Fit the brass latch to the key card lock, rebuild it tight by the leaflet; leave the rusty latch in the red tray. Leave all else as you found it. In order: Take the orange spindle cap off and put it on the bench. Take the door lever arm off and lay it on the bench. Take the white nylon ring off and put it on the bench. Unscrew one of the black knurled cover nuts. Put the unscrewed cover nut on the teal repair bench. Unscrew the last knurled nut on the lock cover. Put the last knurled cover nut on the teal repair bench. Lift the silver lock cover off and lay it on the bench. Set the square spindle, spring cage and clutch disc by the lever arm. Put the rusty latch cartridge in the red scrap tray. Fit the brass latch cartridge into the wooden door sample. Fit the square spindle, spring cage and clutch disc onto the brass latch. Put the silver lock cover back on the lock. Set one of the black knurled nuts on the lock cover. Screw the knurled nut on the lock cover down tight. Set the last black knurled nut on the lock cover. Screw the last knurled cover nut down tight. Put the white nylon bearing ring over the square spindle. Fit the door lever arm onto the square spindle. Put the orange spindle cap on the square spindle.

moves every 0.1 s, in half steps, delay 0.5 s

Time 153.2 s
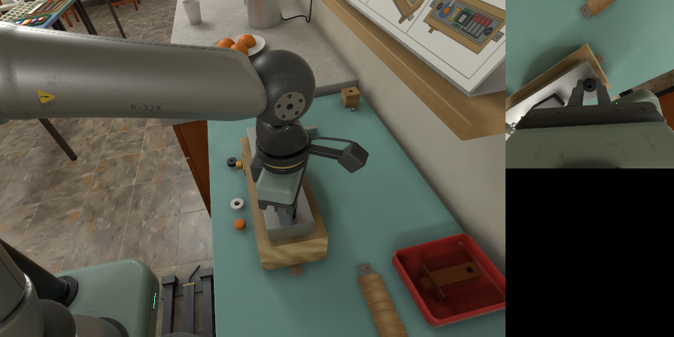C545 R503598318500600500458500409022e417519295

R501500502500616500500
R501500502500616500500
R501500502500610500500
R501500502500568500500
R501500502500524500500
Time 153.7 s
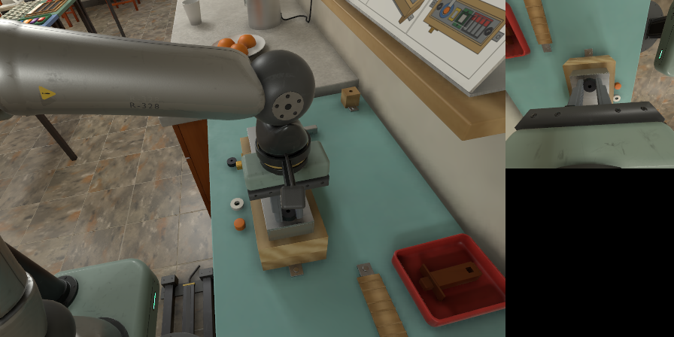C545 R502598318500600500400500496022e417520298

hold
hold
R501500502500500500510
hold
hold
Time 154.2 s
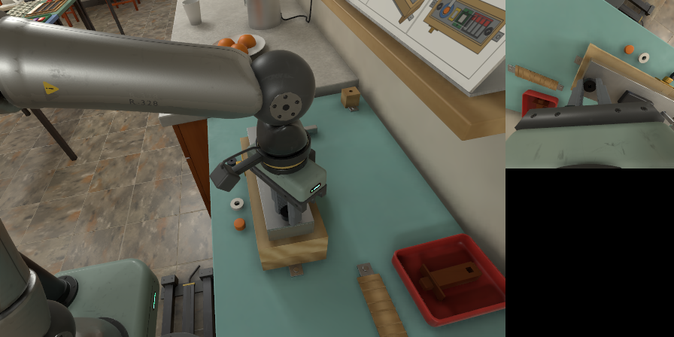C545 R502598318500600500439500579022e415521303

hold
R500500500500490500500
R500500500500450500500
R499500498500406500500
R499500498500388500500
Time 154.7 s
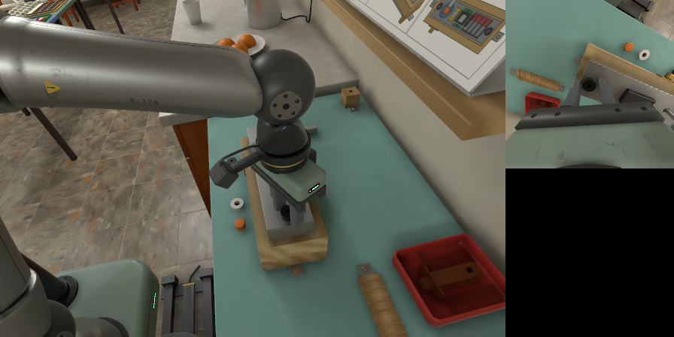C545 R503599318500600500441500581032e415521303

R500500500500384500500
R500500500501384502500
R500500500500384500500e503500495
R500500500500384500500
R498500501500382500500
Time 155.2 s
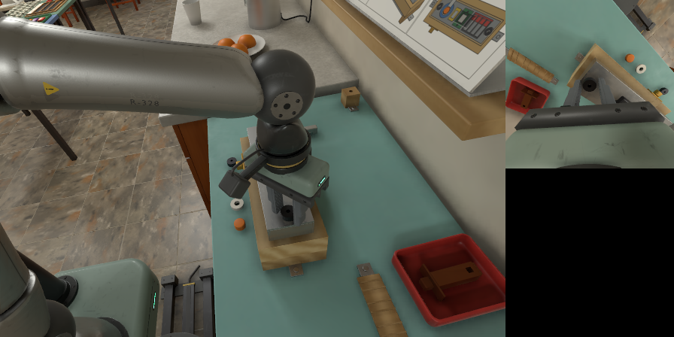C545 R502599318500600500416500554032e416520300

R502500499500384500500
R500500500500384500500
R501500502500384500500
R500500500500384500500
R500500500500384500500
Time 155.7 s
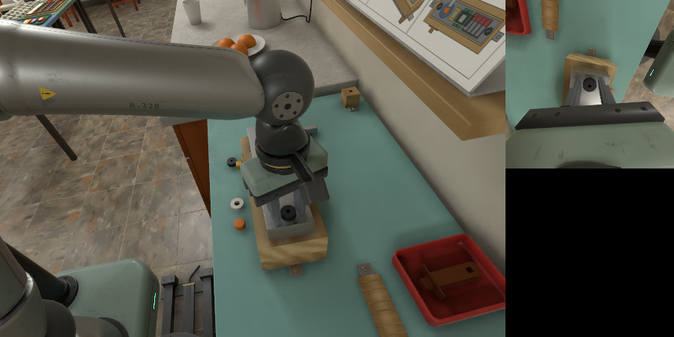C545 R502599318500600500414500449032e417519297

R500500500498384501500
R500500500500382500500
R500500500500384500500
R500500497500384500500
R500500500500384500500
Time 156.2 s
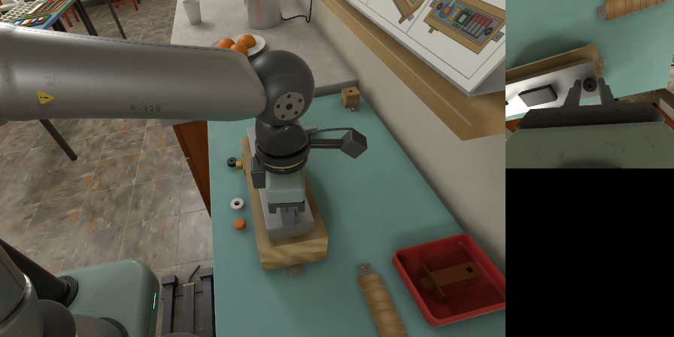C545 R502599318500600500507500400032e418519294

R500500500500384500500
R500500500500384500500e500500503
R500500500500384500500
R500500500500382500500
R502500499500382500500
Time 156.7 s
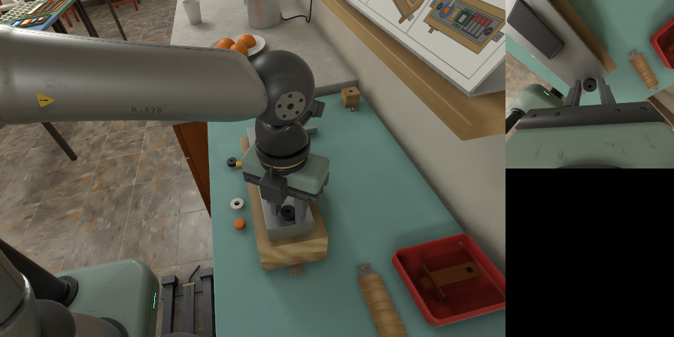C545 R502599318500600500592500462032e418519292

R501500502500384500500
R498500501500384500500
R500500500502392499500
R500500500502432499500
R500500500500476500500
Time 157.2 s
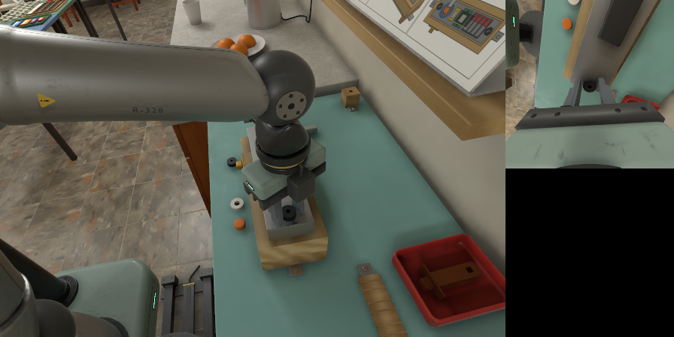C545 R502599318500600500567500574032e419519291

hold
hold
R500500500500500500482
hold
hold
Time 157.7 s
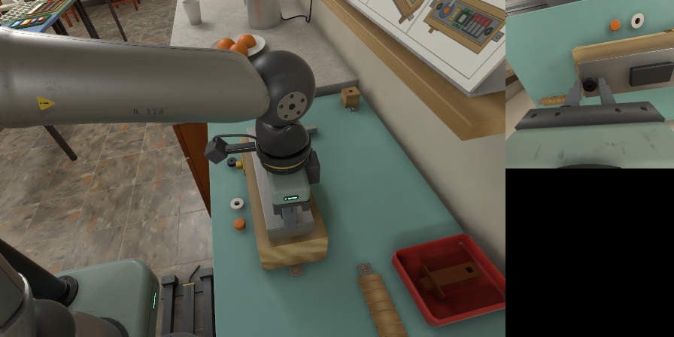C545 R503599318500600500490500600032e419519290

hold
R500500500500528500500
R500500500500574500500
R500500500500606500500
R500500500500616500500
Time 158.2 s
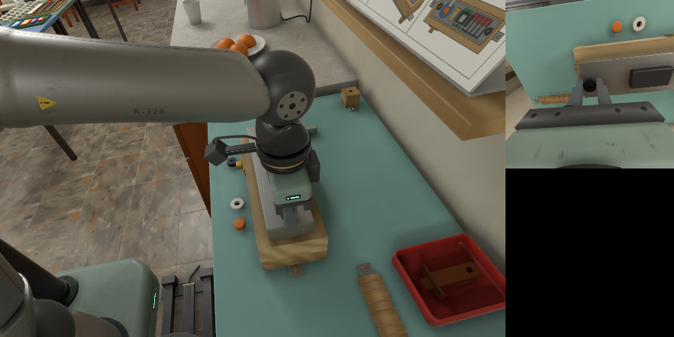C545 R502599318500600500488500599024e419519290

R500500500500616500500e498500510
R500500500500616500500
R500500500500616500500
R500500500500616500500
R500500500500616500500
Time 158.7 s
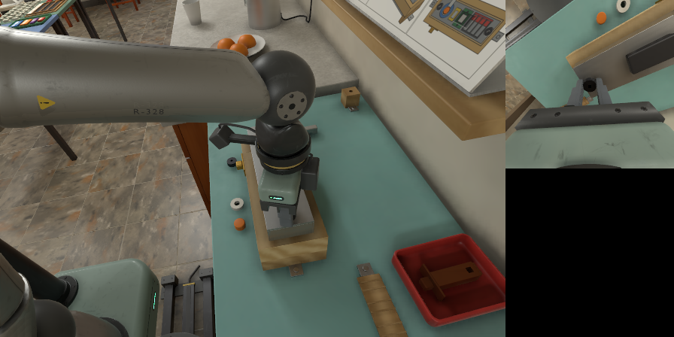C545 R502599318500600500535500594023e419519290

R500500500500616500500
R500500500500618500500
R500500500500618500500
R500500500500616500500e497502513
R500500500500616500500
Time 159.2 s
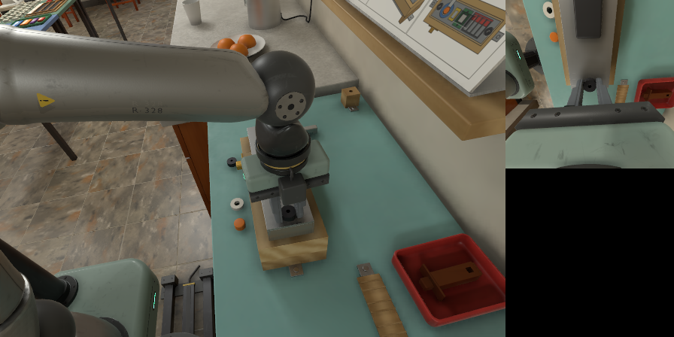C545 R502599318500600500599500510023e418519292

R500500500500618500500
R500500500500616500500
R500500500500616500500
R500500500500616500500
R500500500500618500500
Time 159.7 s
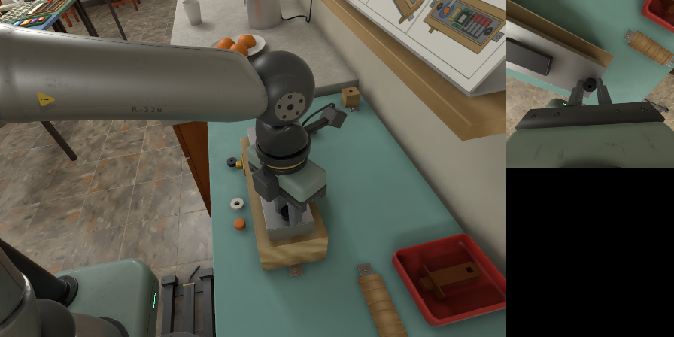C545 R502599318500600500554500416023e418519293

R500500500500618500500e496502517
R500500500500616500500
R500500500500616500500
R500500500500616500500
R500500500500616500500
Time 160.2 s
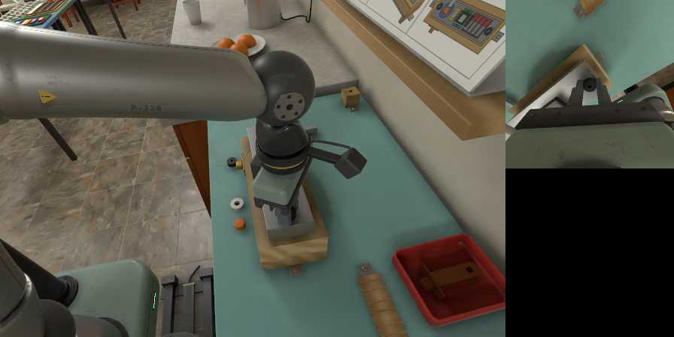C545 R502599318500600500449500414023e417519295

R500500500500616500500e494506521
R500500500500616500500
R500500500500590500500
R500500500500544500500
hold
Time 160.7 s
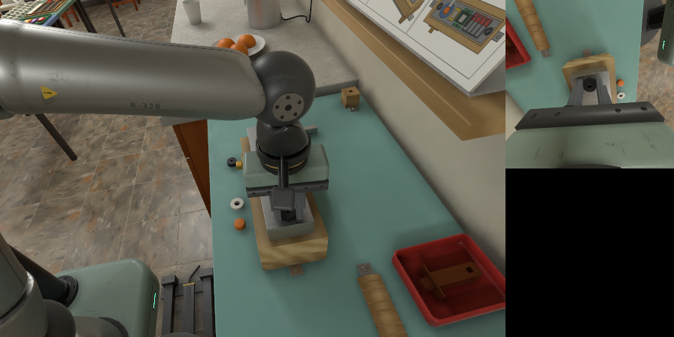C545 R502599318500600500402500519023e416520299

hold
R500500500500500500510
R500500500500500500508
R500500500500492500500
R500500500500450500500
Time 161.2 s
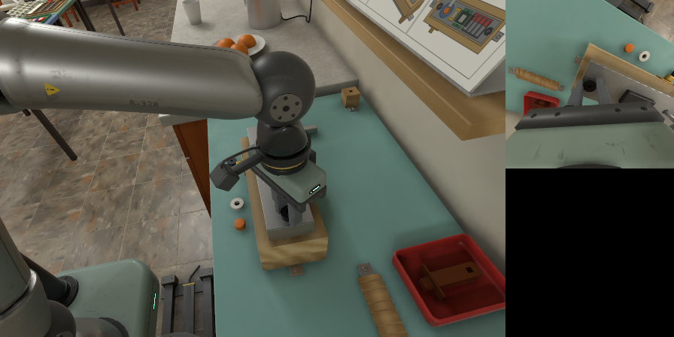C545 R502599318500600500441500581023e415521303

R500500500500406500500
R500500500500388500500
R500500500500384500500
R500500500500384500500
R500500500500384500500
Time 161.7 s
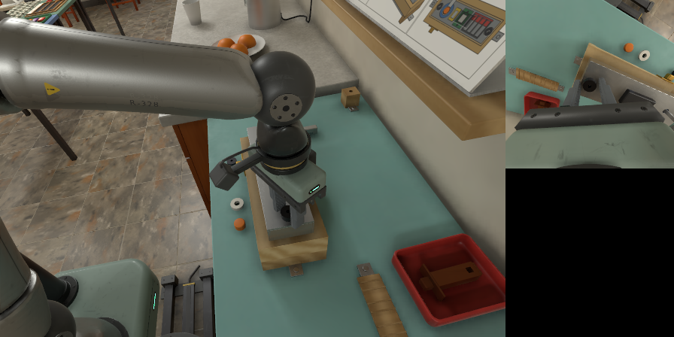C545 R502599318500600500435500576033e416521302

R500500500500384500500
R500500500500384500500
R500500500500382500500e502498499
R500500500500382500500
R500500500500384500500
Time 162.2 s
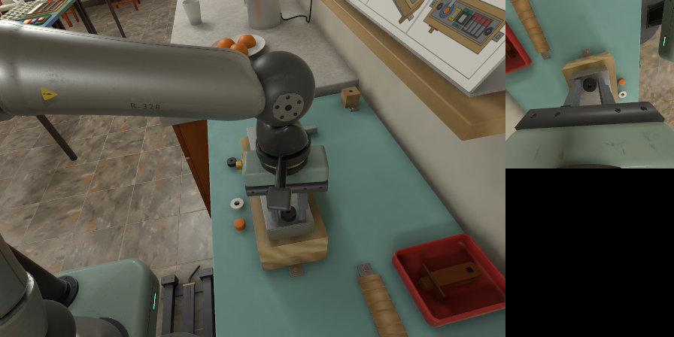C545 R502599318500600500402500480031e417520296

R502500499500384500500
R500500500498384501500
R500500500498384501500
R500500500500384500500
R500500500500384500500
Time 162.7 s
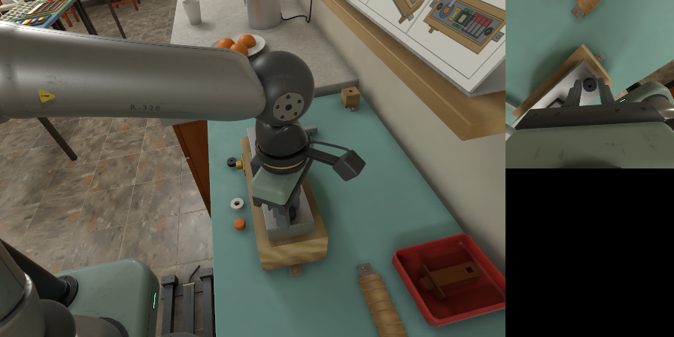C545 R502599318500600500464500407031e417519295

R500500500500384500500
R500500500500384500500
R500500500500384500500
R500500500500382500500
R500500500500384500500
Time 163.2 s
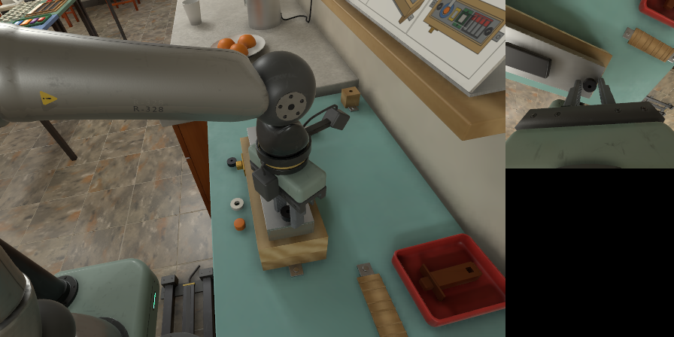C545 R503599318500600500567500426031e418519293

R500500500500384500500
R500500500500384500500e500502503
R500500500500384500500
R498500501500382500500
R502500499500392500500
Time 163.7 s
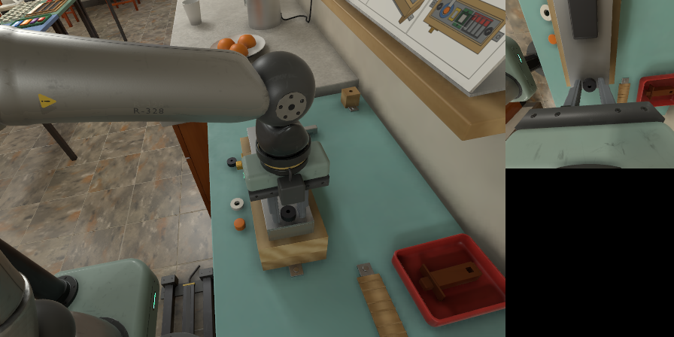C545 R503599318500600500596500527031e419519291

R500500500500432500500
hold
hold
hold
R500500500500500500482
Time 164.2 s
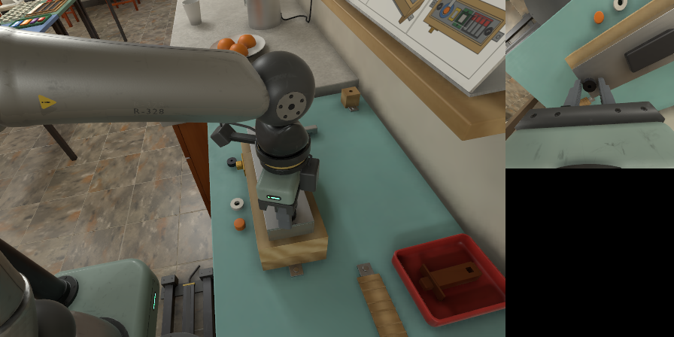C545 R502599318500600500519500598031e419519290

hold
hold
hold
R500500500500526500500
R500500500500574500500
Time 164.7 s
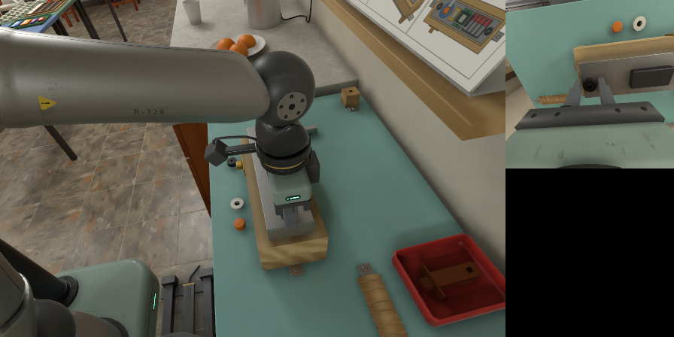C545 R502599318500600500489500599031e419519290

R500500500500606500500
R500500500500614500500
R500500500500616500500
R500500500500618500500
R500500500500616500500
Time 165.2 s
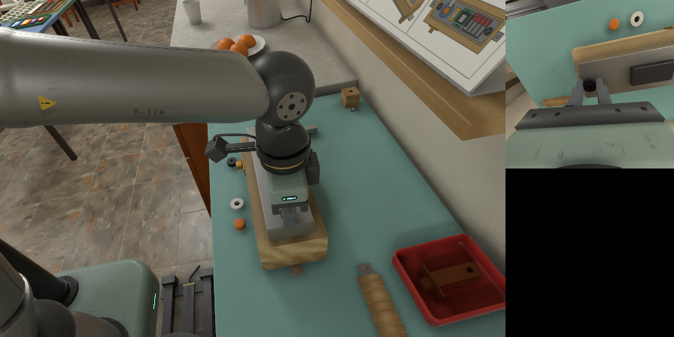C545 R502599318500600500515500599023e419519290

R500500500500616500500e496500511
R500500500500618500500
R500500500500618500500
R500500500500616500500
R500500500500616500500
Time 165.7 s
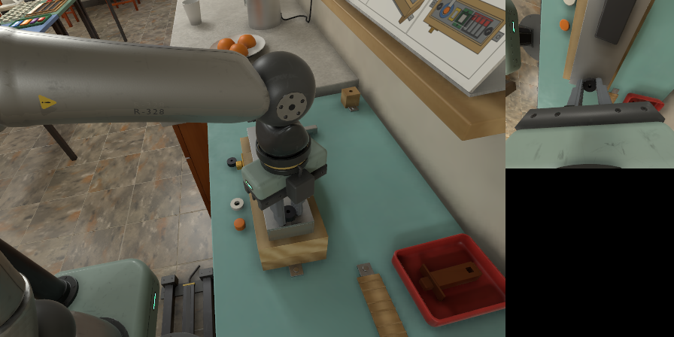C545 R502599318500600500591500542023e419519291

R500500500500616500500
R500500500500616500500
R500500500500616500500
R500500500500618500500e497502513
R500500500500616500500
